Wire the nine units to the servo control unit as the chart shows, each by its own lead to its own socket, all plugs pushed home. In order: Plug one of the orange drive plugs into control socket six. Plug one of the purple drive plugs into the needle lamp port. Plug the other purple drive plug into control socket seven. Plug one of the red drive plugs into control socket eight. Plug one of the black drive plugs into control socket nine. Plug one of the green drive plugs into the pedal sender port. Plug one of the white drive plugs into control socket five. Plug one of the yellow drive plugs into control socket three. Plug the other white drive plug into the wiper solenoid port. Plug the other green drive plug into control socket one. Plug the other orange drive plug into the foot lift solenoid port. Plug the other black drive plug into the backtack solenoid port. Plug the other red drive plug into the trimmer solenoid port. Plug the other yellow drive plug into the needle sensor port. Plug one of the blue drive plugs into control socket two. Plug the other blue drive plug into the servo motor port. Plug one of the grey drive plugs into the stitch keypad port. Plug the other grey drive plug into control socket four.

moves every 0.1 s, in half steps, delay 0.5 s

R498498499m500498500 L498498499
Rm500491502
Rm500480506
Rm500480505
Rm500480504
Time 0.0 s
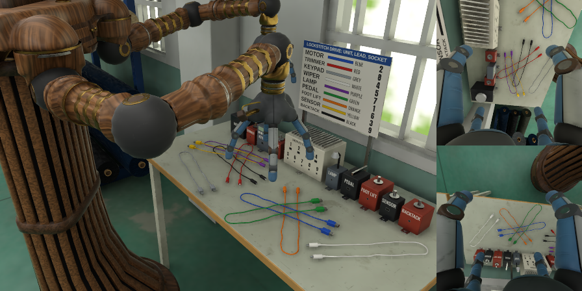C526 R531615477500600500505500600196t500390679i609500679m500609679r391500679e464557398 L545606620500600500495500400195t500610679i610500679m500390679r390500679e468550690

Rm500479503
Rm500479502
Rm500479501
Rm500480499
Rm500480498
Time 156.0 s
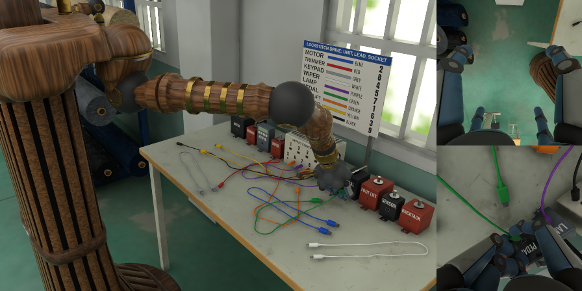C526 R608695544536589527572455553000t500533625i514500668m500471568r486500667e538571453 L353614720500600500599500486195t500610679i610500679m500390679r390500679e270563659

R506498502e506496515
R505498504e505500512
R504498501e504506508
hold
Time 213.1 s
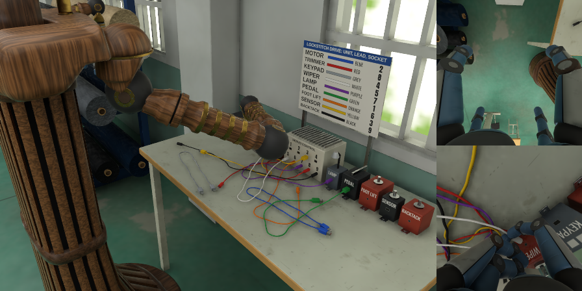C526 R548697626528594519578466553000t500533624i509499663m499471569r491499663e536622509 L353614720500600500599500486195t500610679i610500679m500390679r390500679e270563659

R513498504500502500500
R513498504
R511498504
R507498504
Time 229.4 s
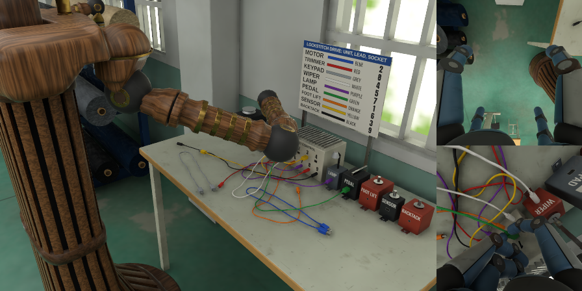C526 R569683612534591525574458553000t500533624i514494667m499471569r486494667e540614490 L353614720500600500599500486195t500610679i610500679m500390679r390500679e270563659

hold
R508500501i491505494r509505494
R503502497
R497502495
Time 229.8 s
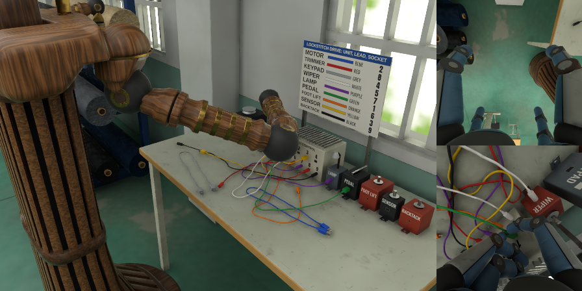C526 R570682613534591525574458553000t500533625i514491667m499471569r486491667e540614491 L353614720500600500599500486195t500610679i610500679m500390679r390500679e270563659

R494502492
R492502491i490503494
R490502491i494500496r506500496
R492500491
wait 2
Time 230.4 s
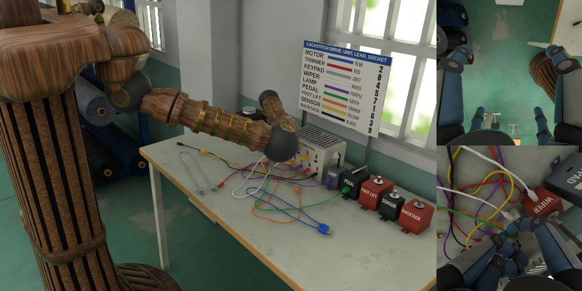C526 R569683612534590525574457552000t500533624i514495667m499471569r486495667e540614490 L353614720500600500599500486195t500610679i610500679m500390679r390500679e270563659

hold
Ri497500498r502500499
Rr503501498
Ri496501497
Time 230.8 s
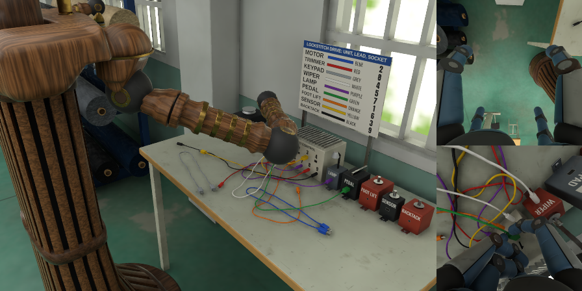C526 R568683611535590525574457552000t500533625i512496665m499471569r489496665e539615489 L353614720500600500599500486195t500610679i610500679m500390679r390500679e270563659

Rr504501497
Ri504500503r496500503
Ri502501500r498501500
Ri502503500r498503500
Ri502503500r498503501
Ri504503503r496503503
hold
Ri504501503r496501503
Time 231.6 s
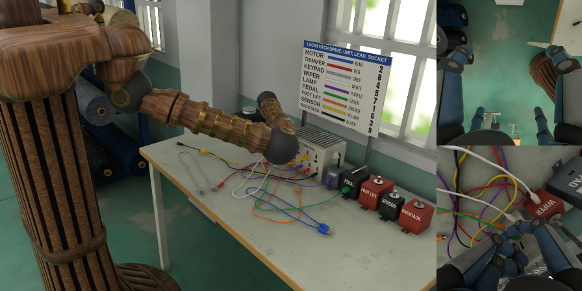C526 R568683611535590525574457552000t500533624i511495665m499471569r490495664e539615489 L353614720500600500599500486195t500610679i610500679m500390679r390500679e270563659

Ri504502502r496501503
Ri504503502r496501502
Ri504501502r496501502
Ri504500502r496500502
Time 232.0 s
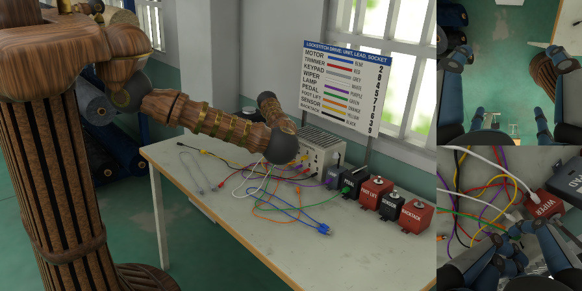C526 R568683611535590525574457552000t500533625i514499666m499471569r487499666e539615489 L353614720500600500599500486195t500610679i610500679m500390679r390500679e270563659

Ri504499502r496500502
Ri504499502r496500502
R499498497i505500503r495500503
R494488494i505500503r495500503
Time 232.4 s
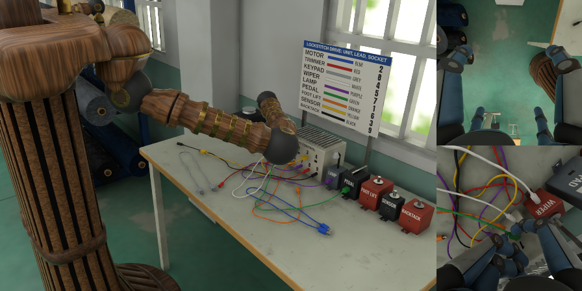C526 R568683611535590525574457552000t500533624i518501668m499471569r483500669e539615489 L353614720500600500599500486195t500610679i610500679m500390679r390500679e270563659

R486474485i505500503r495500503e504486493
R480454464500498500500i505500502r495500502e506476470
R479444443500494500500i504500502r495500502e503472446
R493458418500484500500r496500502e494476416
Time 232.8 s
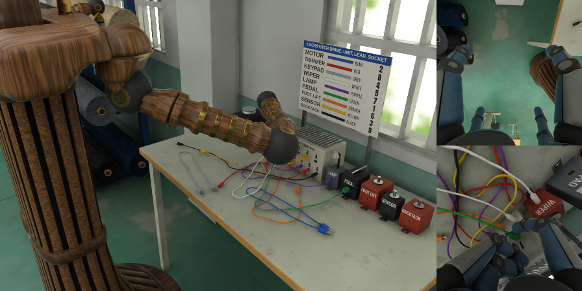C526 R568683611535590525574457552000t500533625i523500671m499471569r477500671e539615489 L353614720500600500599500486195t500610679i610500679m500390679r390500679e270563659

R511482403497474501500e484482394
R520496408499464502500i501500501r498500501e479480396
R520500425499456502500i501500501r498500501
R517502440499452502500i501500501r498500501
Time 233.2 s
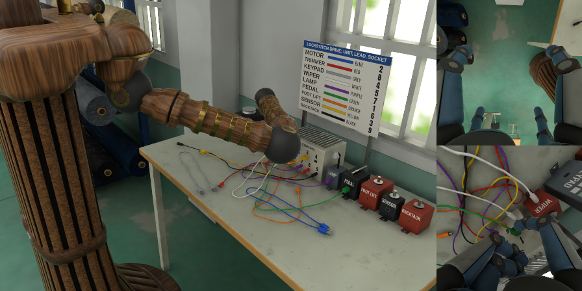C526 R564675604534590526572457554000t500533625i529500674m499471569r472500674e540611481 L353614720500600500599500486195t500610679i610500679m500390679r390500679e270563659

R515500448497452501500i501500501
R515502448497452501500i501500501r499500501
R514504444499454502500i501500501r499500501e484474453
R518512432499458502500i501500501r499500501
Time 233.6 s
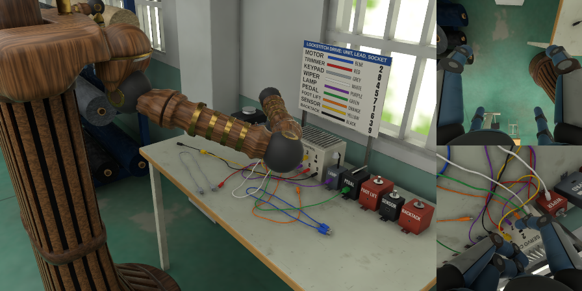C526 R566672586527590533556457571000t500533625i531500675m499471569r469500676e536606459 L353614720500600500599500486195t500610679i610500679m500390679r390500679e270563659

R520520420500462500500i502500501r499500501
R520534418500474500500r499500501
R517544428500484500500i502500501r499500501
R509548453499492502500i501500501
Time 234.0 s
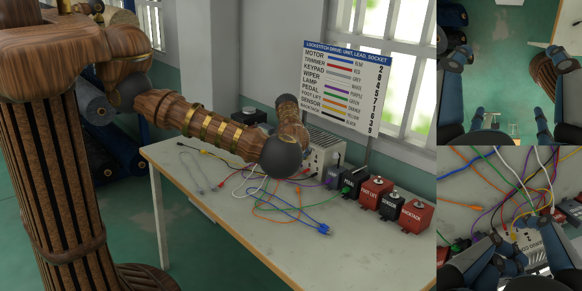C526 R569673575513591539528459587000t500533625i532500677m499471569r467500677e532601447 L353614720500600500599500486195t500610679i610500679m500390679r390500679e270563659

R505546478i501500501e492518498
R501534492
R499520497
hold
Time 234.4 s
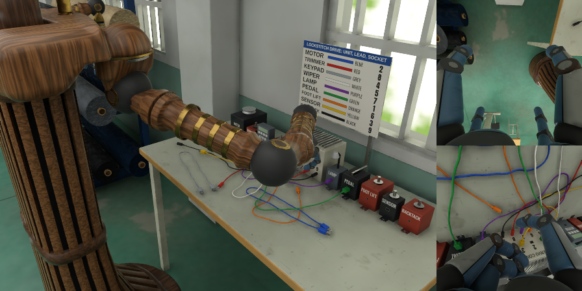C526 R573680559505591541509458591000t500533625i534500678m499471569r466500678e525603436 L353614720500600500599500486195t500610679i610500679m500390679r390500679e270563659

hold
hold
hold
hold
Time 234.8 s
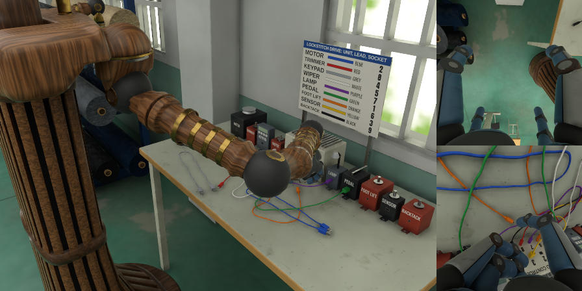C526 R573688556503591541508459591000t500533625i535500679m499471569r465500679e523606436 L353614720500600500599500486195t500610679i610500679m500390679r390500679e270563659

R501514498501498498500
R503528499
R500538500
R500542500502498501500
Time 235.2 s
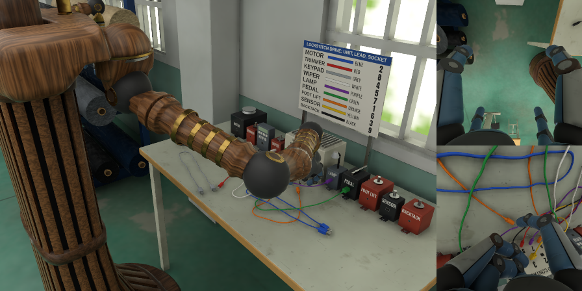C526 R573688556504591541508459591000t500533624i535500679m499471569r465500679e523606436 L353614720500600500599500486195t500610679i610500679m500390679r390500679e270563659

R500534500
R498520499e502506507
R499510497
hold
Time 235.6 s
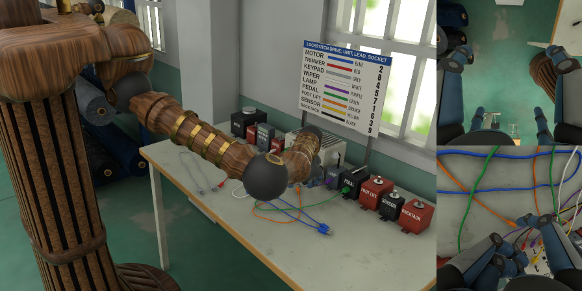C526 R574695556503591541507459591000t500533625i535500679m499471569r465500679e523610437 L353614720500600500599500486195t500610679i610500679m500390679r390500679e270563659

hold
R498498499
hold
hold
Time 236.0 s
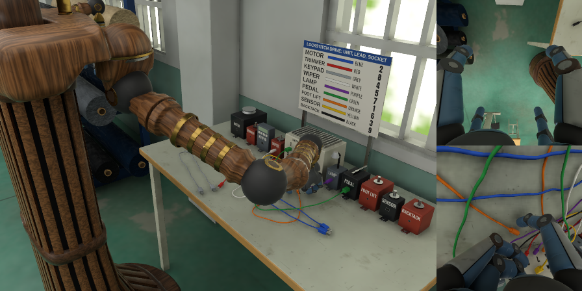C526 R574699556503591542506458591000t500533624i535500679m499471569r465500679e522612438 L353614720500600500599500486195t500610679i610500679m500390679r390500679e270563659

hold
Ri499500500r501500500
Ri498500499r502500499
hold
Ri498500499r502500499
Ri498500499r502500499
Ri498500499r502500499
Ri498500499r502500499
Ri498500499r502500499
Ri498500499r502500499
Ri498500499r502500499
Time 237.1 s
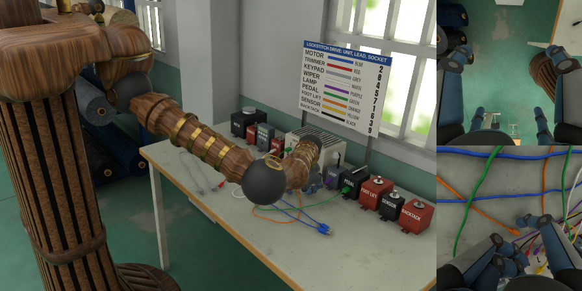C526 R574699556503591542507458591000t500533625i531500677m499471569r469500677e522612438 L353614720500600500599500486195t500610679i610500679m500390679r390500679e270563659

Ri498500499r502500499
Ri498500499r502500499
R500502500i483500491r517500491
R499518504
R499532508498500499500i484500491r516500491
R498524506i485500489r515500489
R499508502500500500500i485500489r515500489
R499504497i486499488r514499488
Ri486498488r514499488
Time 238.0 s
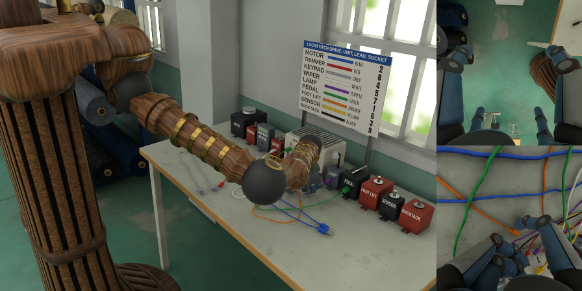C526 R574700557503591542507458591000t500533624i521500672m499471569r479500672e522613439 L353614720500600500599500486195t500610679i610500679m500390679r390500679e270563659

R499496497r514498488
R499490497
R501478498502500501500r513500489
R501468496504500499500
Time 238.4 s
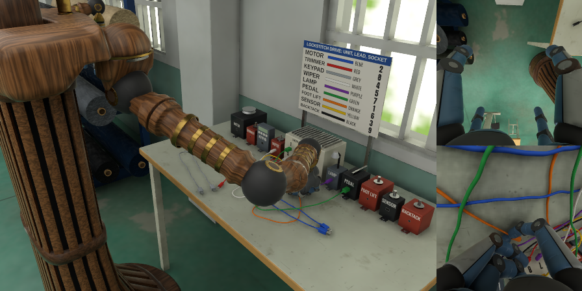C526 R574704558503591541506459591000t500533624i509501664m499471569r491501664e522615440 L353614720500600500599500486195t500610679i610500679m500390679r390500679e270563659

R499458496511500499500
R497458497517500499500e480502472
R499468497515500499500e482504477
R501480498511500499500e489506488
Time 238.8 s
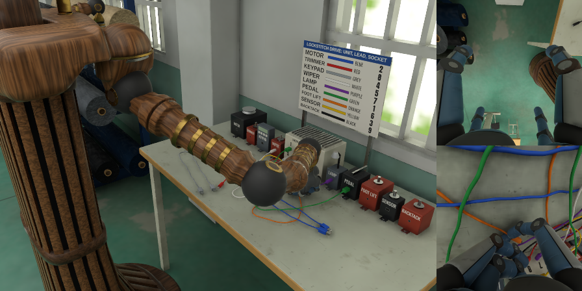C526 R574702558503591542507458591000t500533625i509499663m499471569r491499663e522614440 L353614720500600500599500486195t500610679i610500679m500390679r390500679e270563659

R501490498506500500500
hold
hold
hold
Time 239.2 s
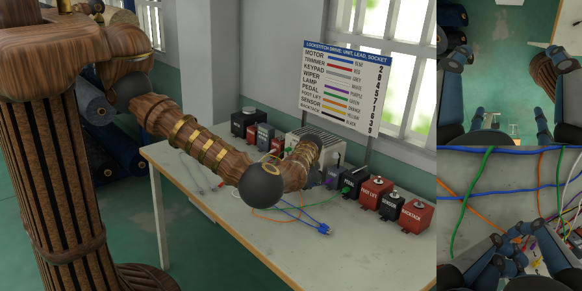C526 R574694558504587550506450586000t500533624i509499663m499471569r491499663e519614434 L353614720500600500599500486195t500610679i610500679m500390679r390500679e270563659

hold
R508494488500502500500
R521488475500506500500
R540478454497514501500
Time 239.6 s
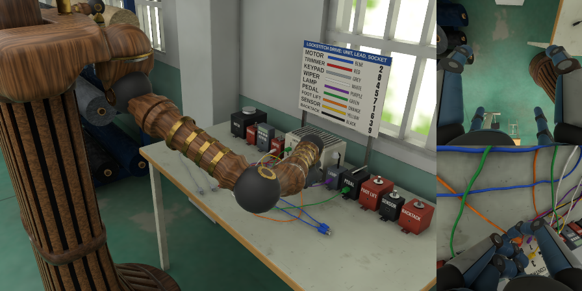C526 R574692558504585552506448585000t500533625i509499663m499471569r491499663e518615433 L353614720500600500599500486195t500610679i610500679m500390679r390500679e270563659

R555472436496522501500e496472480
R555474436493532502500e498466480
R545482447491540503500
R535490459489546503500
R528496465491546503500
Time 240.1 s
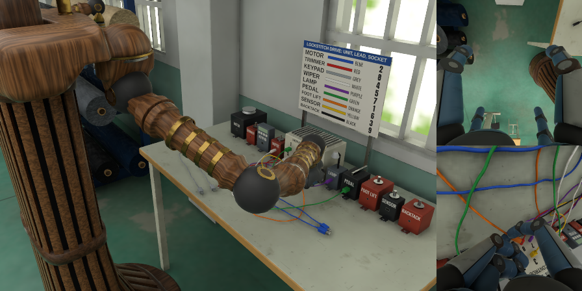C526 R577691555506586552509448585000t500533624i509499663m499471569r491499663e517613431 L353614720500600500599500486195t500610679i610500679m500390679r390500679e270563659

R527498469491546503500
R530500466490546505500e513490511
R537502457492544506500e515486511
R546504448492542506500
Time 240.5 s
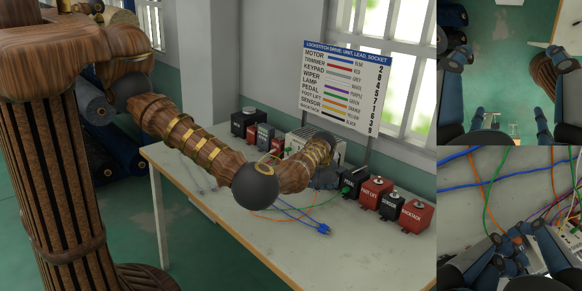C526 R589686540518589542536455581000t500533624i509499663m499471569r491499663e516607428 L353614720500600500599500486195t500610679i610500679m500390679r390500679e270563659

R556508445494532504500
R560516450497520503500
R562524472497510501500
R558528496498506499500e527508540
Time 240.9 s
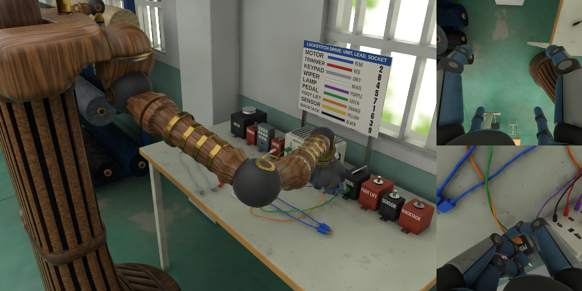C526 R596687534526592530561461569000t500533624i509499663m499471569r491499663e518605429 L353614720500600500599500486195t500610679i610500679m500390679r390500679e270563659

R546528513e528506543
R532522519
R520514517
R511508510
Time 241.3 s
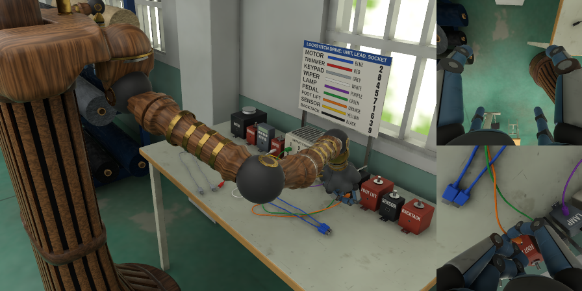C526 R610690522527594521576465555000t500533624i509499663m499471569r491499663e520607432 L353614720500600500599500486195t500610679i610500679m500390679r390500679e270563659

hold
hold
hold
hold
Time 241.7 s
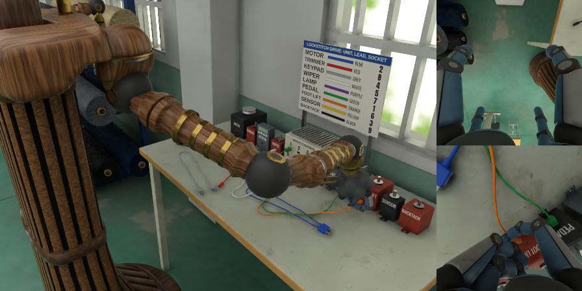C526 R618696526528594520576466555000t500533625i509499663m499471569r491499663e525608440 L354614720500600500599500486195t500610679i610500679m500390679r390500679e270563659

hold
hold
hold
R499498502
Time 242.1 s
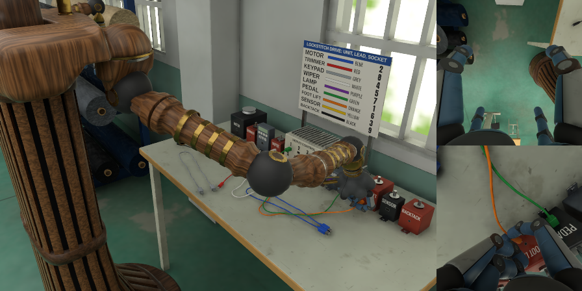C526 R619696526528594520576465555000t500533625i509499663m499471569r491499663e526609441 L353614720500600500599500486195t500610679i610500679m500390679r390500679e270563659

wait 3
R500500500
R504500501
R509500505
R512500508499502502500
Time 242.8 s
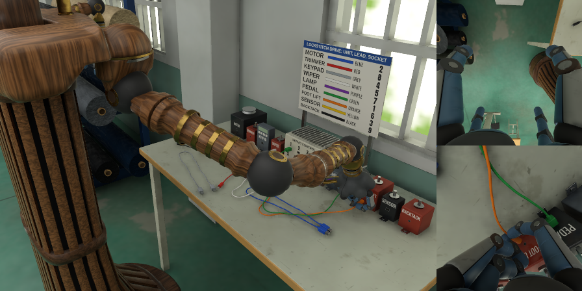C526 R619696526528594520576465555000t500533624i509499663m499471569r491499663e526609441 L353614720500600500599500486195t500610679i610500679m500390679r390500679e270563659

R510498508
R509498505
R508498502
R507498504
R507496504
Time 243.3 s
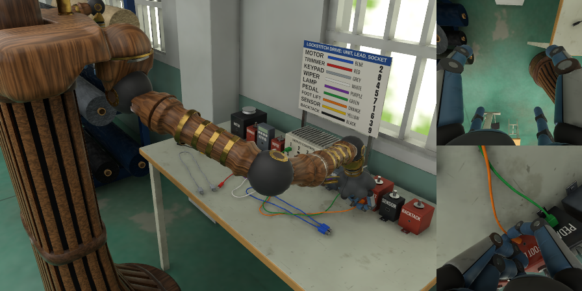C526 R621697528527594520577466554000t500533624i509499663m499471569r491499663e527609443 L353614720500600500599500486195t500610679i610500679m500390679r390500679e270563659

R507496504
R507494504
R506494506
R508494507
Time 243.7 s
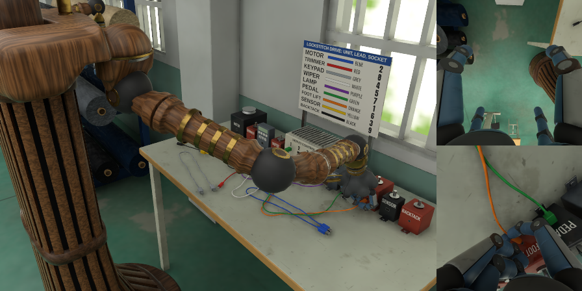C526 R623697529527594520577466554000t500533625i509499663m499471569r491499663e528609446 L353614720500600500599500486195t500610679i610500679m500390679r390500679e270563659

R510494508
R510492508
R511492510
R513494511
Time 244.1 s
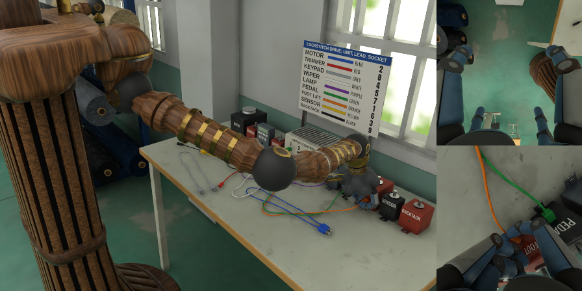C526 R624696530527594519577467554000t500533624i509496663m499471569r491496663e529609447 L353614720500600500599500486195t500610679i610500679m500390679r390500679e270563659

R513494511e510492516
R513494513
R513494511
hold
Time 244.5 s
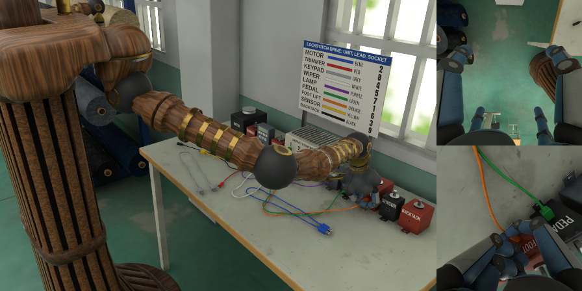C526 R625695530527594519577467554000t500533625i509493663m499471569r491494663e530608449 L353614720500600500599500486195t500610679i610500679m500390679r390500679e270563660

hold
hold
R503496503i491505494r508506494
R498498499
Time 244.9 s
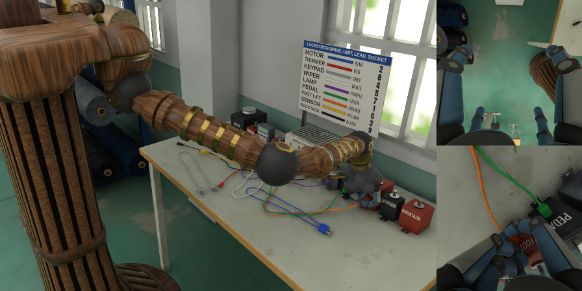C526 R627695532527594519577467554000t500533624i509491663m499471569r491491663e531607451 L353614720500600500599500486195t500610679i610500679m500390679r390500679e270563660

R495500496
R491500495r509505494
R487500494i492503494
R488502492i495500496r506500496
R490502492
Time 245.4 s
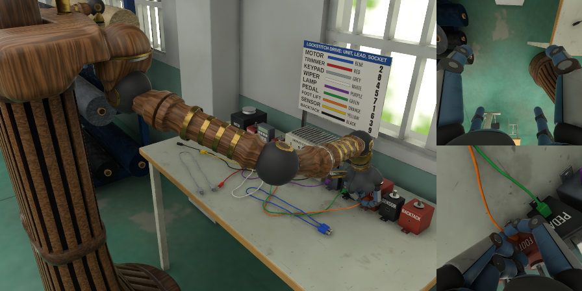C526 R627695532527594519577467554000t500533624i509491663m499471569r490491663e531607450 L353614720500600500599500486195t500610679i610500679m500390679r390500679e270563660

R493500496
hold
hold
Rr504500497
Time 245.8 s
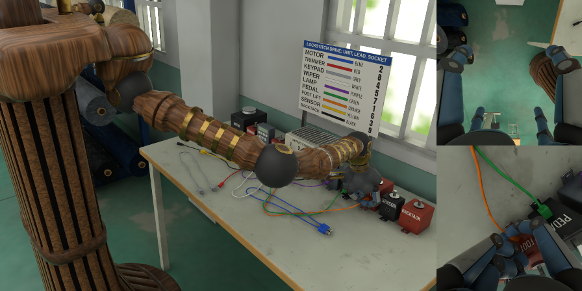C526 R625695531528594520577466554000t500533624i509495663m499471569r490496663e530608448 L353614720500600500599500486195t500610679i610500679m500390679r390500679e270563659

hold
Ri496500497
hold
Ri504500503r496500503
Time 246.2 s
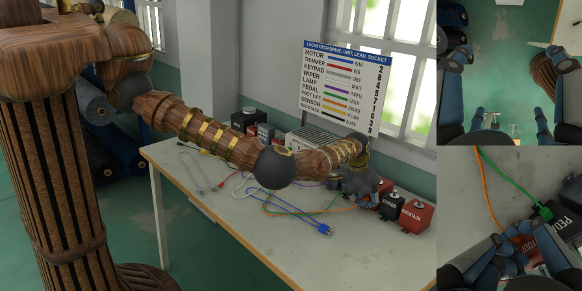C526 R624695530527594520577466554000t500533625i509494662m499471569r491495663e529608447 L353614720500600500599500486195t500610679i610500679m500390679r390500679e270563659

Ri502501500r498501500
Ri502503500r498503500
Ri504503503r496503503
Ri504503503r496503503
Ri504502503
Ri504502503r496502503
Ri504501503r496501503
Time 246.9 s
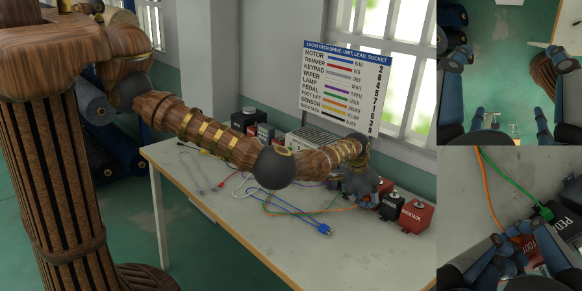C526 R624695530527594520577466554000t500533624i511496663m499471569r489496663e529608447 L353614720500600500599500486195t500610679i610500679m500390679r390500679e270563659

Ri504501502r496501502
Ri504501502r496500502
Ri504500502r496500502
Ri504500502r496500502
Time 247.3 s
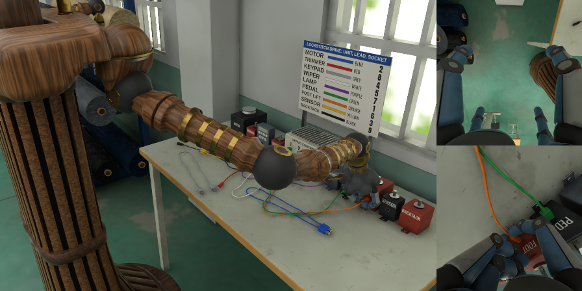C526 R624696530527594520577466554000t500533625i514499666m499471569r486499666e529608447 L353614720500600500599500486195t500610679i610500679m500390679r390500679e270563659

Ri504500502r496500502
R499496497i505500503r495500503
R492486493i505500503r495500503
R482472490i505500503r495500503e496480480
